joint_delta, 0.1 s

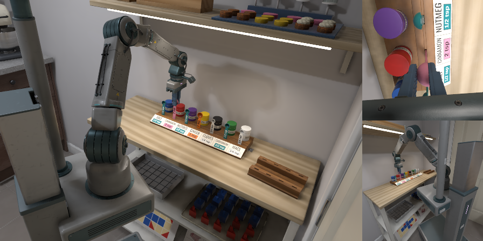R joints -58 34 -35 94 22 58 82, 510 288 965, 1 -1 -100, -92 -40 -1, 16. Torso joints 495. Base. Camera -134 -684 1544, 50 71 -50, 84 -55 6

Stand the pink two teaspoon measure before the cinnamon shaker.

R501502501502502496499484 B500500500
